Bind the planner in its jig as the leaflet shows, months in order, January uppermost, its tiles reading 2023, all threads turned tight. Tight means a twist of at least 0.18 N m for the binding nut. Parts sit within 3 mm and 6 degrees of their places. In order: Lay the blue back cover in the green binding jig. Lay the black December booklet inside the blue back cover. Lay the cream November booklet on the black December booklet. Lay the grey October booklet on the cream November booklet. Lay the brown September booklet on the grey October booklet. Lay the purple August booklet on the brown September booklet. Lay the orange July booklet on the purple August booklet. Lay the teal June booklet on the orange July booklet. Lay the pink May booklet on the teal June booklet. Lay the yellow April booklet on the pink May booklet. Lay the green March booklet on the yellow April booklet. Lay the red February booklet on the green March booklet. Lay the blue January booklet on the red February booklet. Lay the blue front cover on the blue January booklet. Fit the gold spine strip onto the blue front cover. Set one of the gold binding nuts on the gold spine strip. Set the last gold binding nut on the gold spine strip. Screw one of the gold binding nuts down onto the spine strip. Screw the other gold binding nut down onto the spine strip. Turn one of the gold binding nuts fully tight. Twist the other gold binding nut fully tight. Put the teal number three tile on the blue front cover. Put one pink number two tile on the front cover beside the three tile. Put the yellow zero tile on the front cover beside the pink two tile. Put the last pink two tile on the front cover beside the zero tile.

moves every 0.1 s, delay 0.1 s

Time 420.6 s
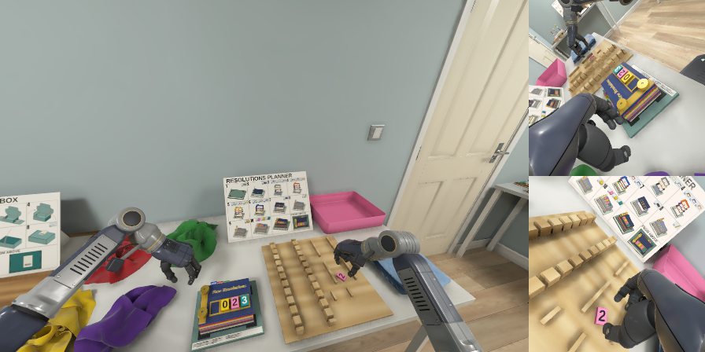C524 R568641361500600500450500587023t515520624i515573625m506543574r491540566l478539559e593625272 L434630342500600500400500496034t515478624i523429626m506429625r490460566l478461559e387593273 E488524

R499498499500484500500
R499499499500492501500
hold
R500500499500500500500
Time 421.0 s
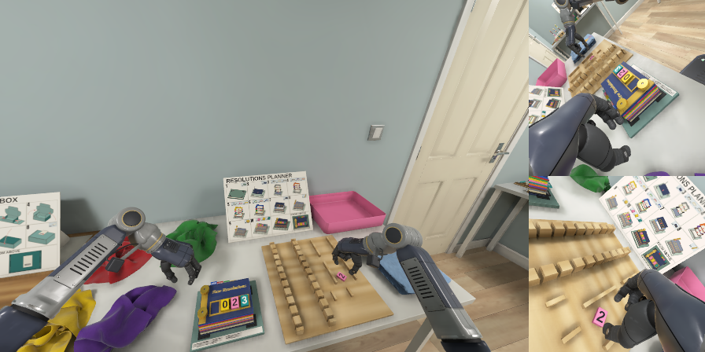C524 R568640361499600500433500574023t515520624i515573625m506543574r491540566l478539559e596622275 L434630342500600500400500496034t515478624i523429626m506429625r490460566l478461559e387593273 E488524

hold
R500501499
R500508498500499500500
R499516498500497500500
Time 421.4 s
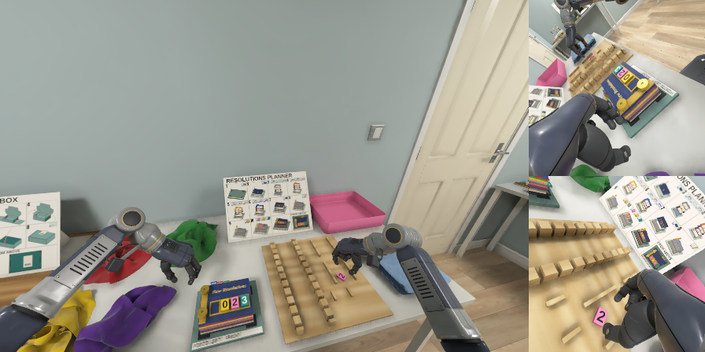C524 R568641361500600500433500574023t515520624i515573625m506543574r491540566l478539559e596622275 L434630342500600500400500496034t515478624i523429626m506429625r490460566l478461559e387593273 E488524

R499519498
R499517499500499500500
R500512499
R499508499t500505500i500496500
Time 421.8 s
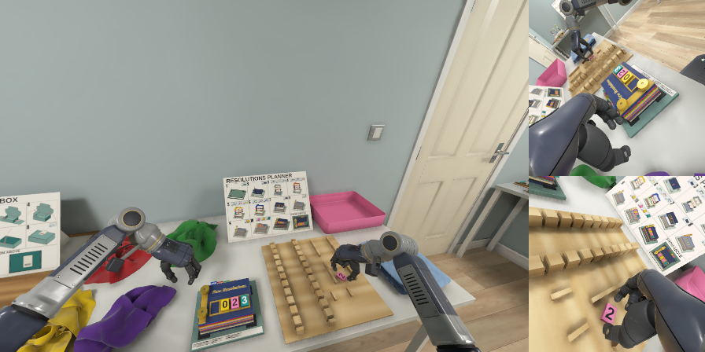C524 R568649361500600500431500572023t515520624i515573625m506543574r491540566l478539559e593625273 L434630342500600500400500496034t515478624i523429626m506429625r490460566l478461559e387593273 E488524

R500504499t500506500i500495500
R500501499i500495500
R500500499t500505500i500495500
Rt500501500i500499500
Rt500504499i500495499m500500499r499500499l501500499
